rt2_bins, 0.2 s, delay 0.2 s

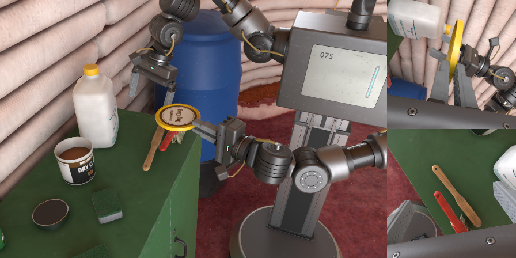R 380 -516 245, 21 -19 -96, -21 -97 15, 110. L 477 -331 270, -32 -95 0, 0 0 100, 8. Camera 1143 -115 768, -77 -26 -59, -34 94 3

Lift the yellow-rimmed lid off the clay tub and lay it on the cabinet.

0 130 160 138 140 143 148 0 119 126 122 128 128 122 243
